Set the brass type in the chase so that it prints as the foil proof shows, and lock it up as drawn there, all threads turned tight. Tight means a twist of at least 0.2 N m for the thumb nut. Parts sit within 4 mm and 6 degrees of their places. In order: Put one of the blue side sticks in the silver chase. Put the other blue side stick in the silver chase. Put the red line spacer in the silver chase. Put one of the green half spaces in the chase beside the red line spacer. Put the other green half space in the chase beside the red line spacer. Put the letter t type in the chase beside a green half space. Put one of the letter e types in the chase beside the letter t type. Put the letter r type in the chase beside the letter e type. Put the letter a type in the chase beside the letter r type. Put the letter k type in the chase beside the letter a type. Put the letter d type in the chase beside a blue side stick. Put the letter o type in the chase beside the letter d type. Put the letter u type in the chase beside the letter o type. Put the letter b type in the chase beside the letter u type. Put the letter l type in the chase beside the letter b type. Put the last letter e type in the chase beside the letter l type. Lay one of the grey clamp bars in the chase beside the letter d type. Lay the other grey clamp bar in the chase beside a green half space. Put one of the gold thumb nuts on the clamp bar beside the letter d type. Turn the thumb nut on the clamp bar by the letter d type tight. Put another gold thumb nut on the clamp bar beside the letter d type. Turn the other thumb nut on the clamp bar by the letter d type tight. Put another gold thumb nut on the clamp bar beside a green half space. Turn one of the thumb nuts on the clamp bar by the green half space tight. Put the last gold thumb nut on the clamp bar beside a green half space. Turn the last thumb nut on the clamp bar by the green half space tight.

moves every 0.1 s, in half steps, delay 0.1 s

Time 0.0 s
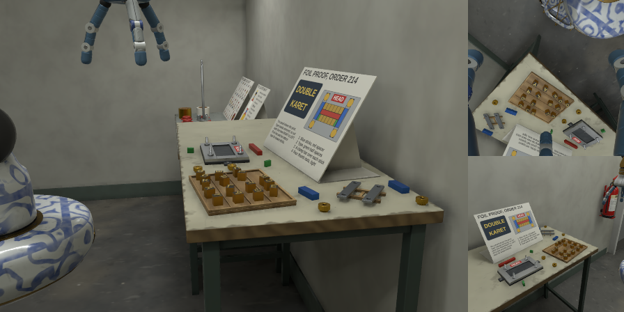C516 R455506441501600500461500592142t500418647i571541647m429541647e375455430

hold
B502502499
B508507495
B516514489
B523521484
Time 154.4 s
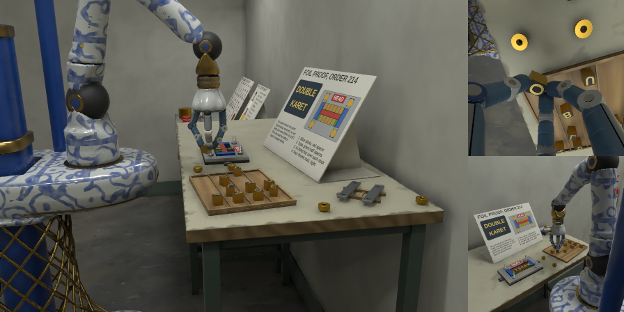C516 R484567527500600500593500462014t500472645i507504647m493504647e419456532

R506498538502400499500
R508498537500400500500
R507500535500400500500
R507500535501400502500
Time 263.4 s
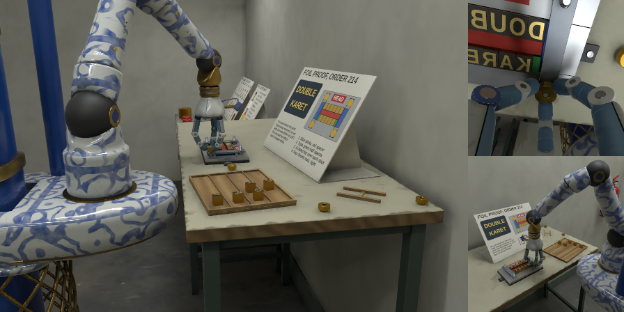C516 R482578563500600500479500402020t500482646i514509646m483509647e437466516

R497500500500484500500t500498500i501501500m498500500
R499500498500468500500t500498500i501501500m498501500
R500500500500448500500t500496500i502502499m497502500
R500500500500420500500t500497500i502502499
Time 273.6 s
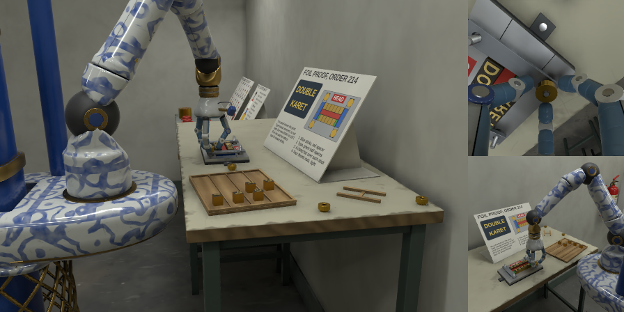C516 R482578563500600500412500452033t500476647i521512646m478512647e464468499

R500500500500432500500
R500500500500476500500
hold
hold
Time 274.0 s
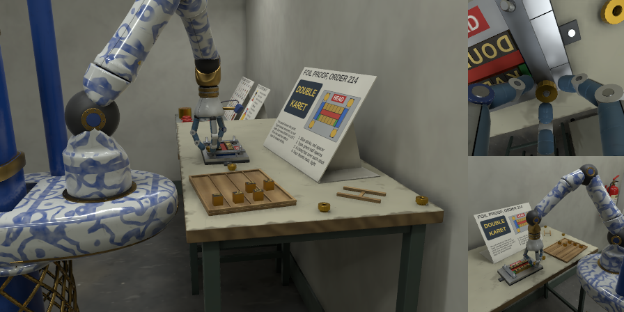C516 R482578563500600500431500427033t500476647i521512646m478512647e466469498

R499500498500506500500t500503500i498499500m503499500
R499500498500510500500t500505500i496498500m505497500
R500498500500518500500t500505500m505497500
R500498500500526500500t500505500i496497500m505497500
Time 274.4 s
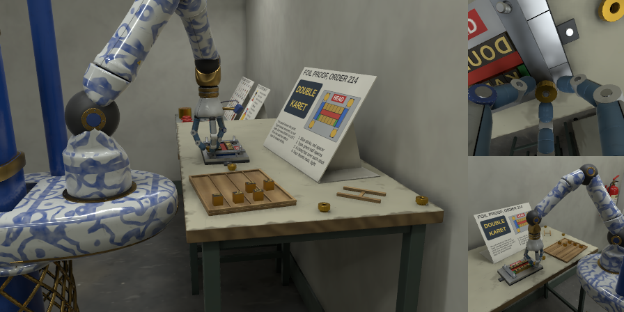C516 R482578563500600500426500433025t500480647i518511647m482510647e466469498

R500500500500542500500t500505500i496497500m505497500
R500500500500562500500t500501500i496497500m501500499
R500500500500584500500t500505497i494497497m507496496
R500500500500602500500t500514492i482492489m519488488
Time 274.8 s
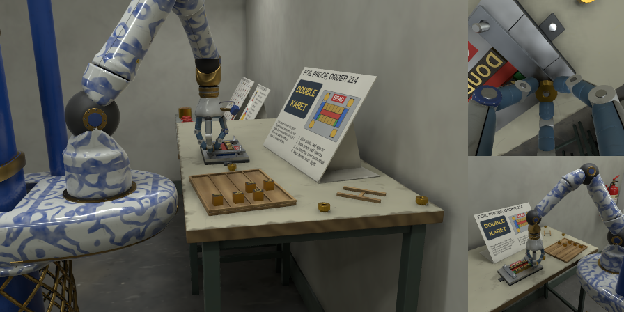C516 R482578563500600500407500462022t500481647i517508647m484510648e464468499

R500500500500610500500t500523487i472487481m528482480
R500498500500612500500t500523487i470486479m529481478
R500498500499612498500i471487480
R500498500499612498500i471488480m528480478
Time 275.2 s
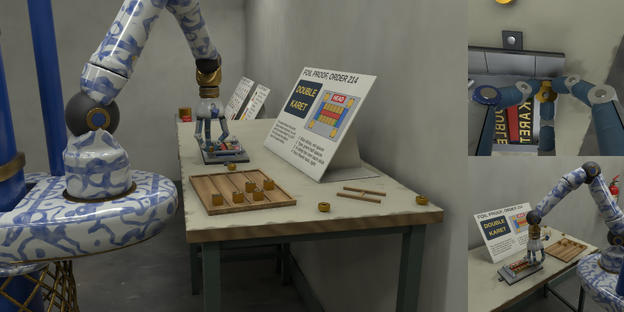C516 R482578563500600500413500550018t500484645i516506646m486510646e458466503

R501496502500612500500
R501496502500612500500i470489480
R501498502499612498500
R501496502499612498500
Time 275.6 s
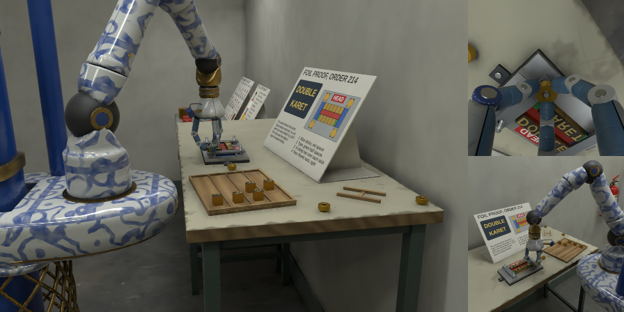C516 R482578563500600500478500598018t500484646i516506646m486510646e453465505

R501496502500612500500
R501496502500612500500i470490480m528479478
R503496500499612498500
R503496500499608498500
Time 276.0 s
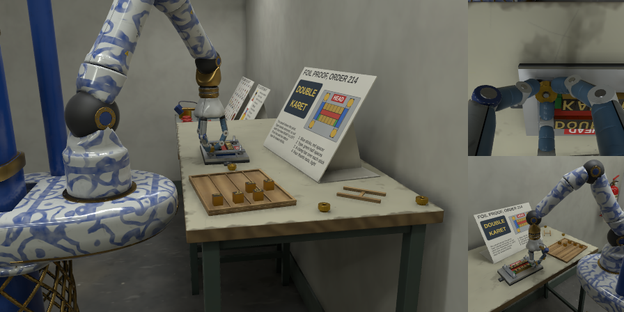C516 R481578563500600500556500583018t500484646i515507646m485509646e450465508

R503496500500582500500
R503496500502554499500i470491480m528479478
R502496499502540499500
R502496499500538500500
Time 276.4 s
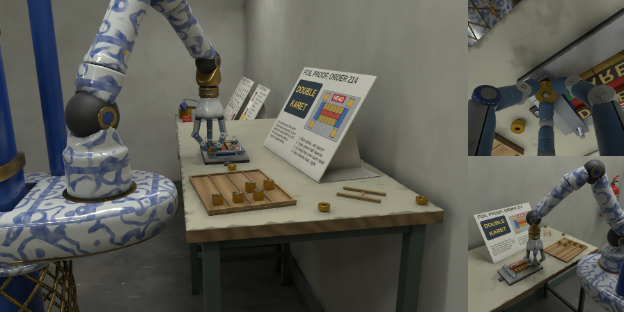C516 R481578563500600500588500548018t500484646i515507645m485509646e447465509

R503496500500538500500
R502496499500538500500
R502496499500538500500
R502496499500538500500i469492480m527479478
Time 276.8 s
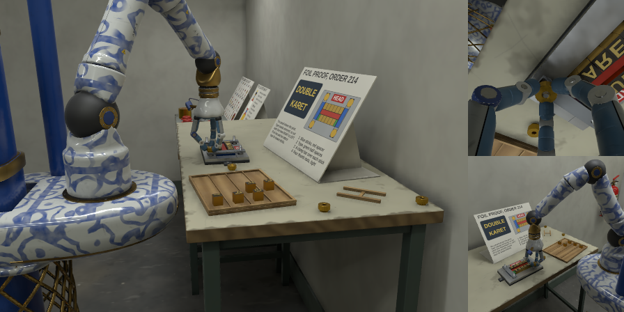C516 R481578563500600500597500525018t500484646i515507645m485509646e447465510

R502496499500538500500
R502496499500536500500
R502496499499528498500
R502496499499518498500
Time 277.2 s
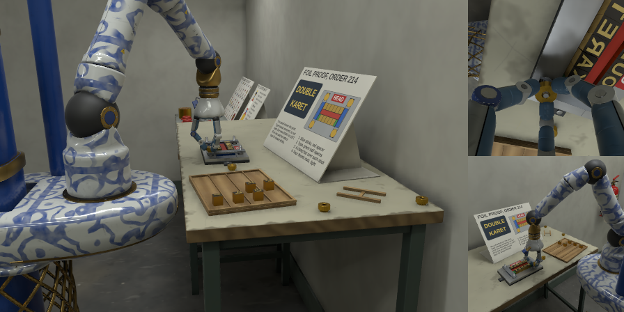C516 R482578563500600500600500497018t500484646i515507645m485510646e445465511

R502496499500514500500i468493480m527477478
R502496499500514500500
R500500500500496500500
hold
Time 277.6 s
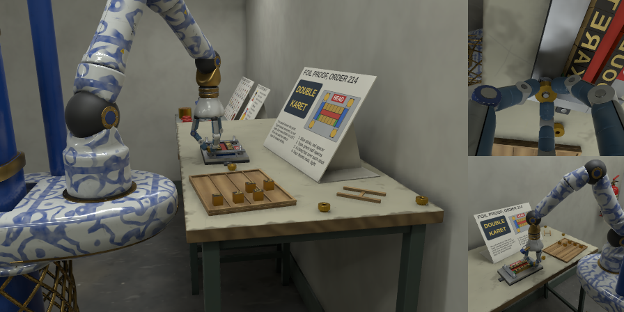C516 R481578563500600500600500492018t500484646i515507645m485510646e445465511

Ri468494480m526477478
hold
hold
R500498497500506500500
R500498497500512500500
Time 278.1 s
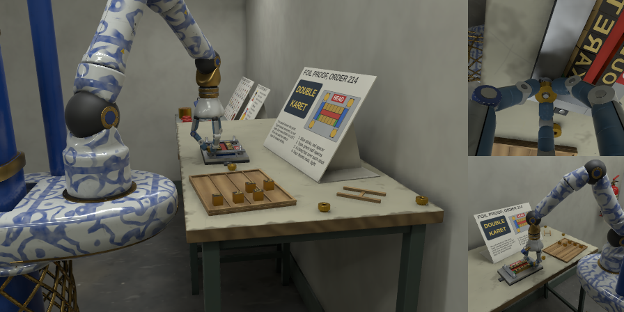C516 R481578563500600500600500493018t500484646i515507645m485509646e445465511

R502498499500516500500
R502498499500516500500
R500498497500512500500t500521488i468495481m527477478
R500500500500498500500
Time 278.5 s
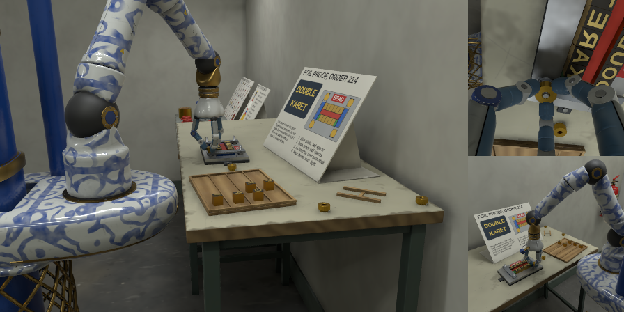C516 R482578563500600500599500484018t500484646i515507645m485509646e445465511

hold
hold
hold
hold
R502498499500508500500
